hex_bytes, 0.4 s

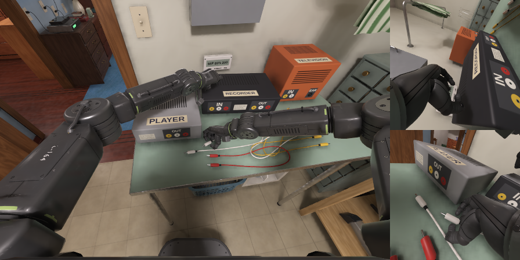R 57 529 365, -31 93 -21, -55 0 84, 13, tips 14 22 91, 14 58 91, 5 37 62, -9 34 55, -18 32 50. L 80 394 589, 17 78 60, -82 45 -35, 13, tips 14 -22 90, 14 -57 91, 5 -36 63, -8 -34 56, -18 -33 50. Base. Head 0 50. Camera 530, 0 77 64, 100 0 0

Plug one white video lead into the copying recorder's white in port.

7F9800807800800800EA780084280080C7C67FE800800800800800800800800800800800800800800800D6C800800800800800800800800800800800800800800800800800800800800
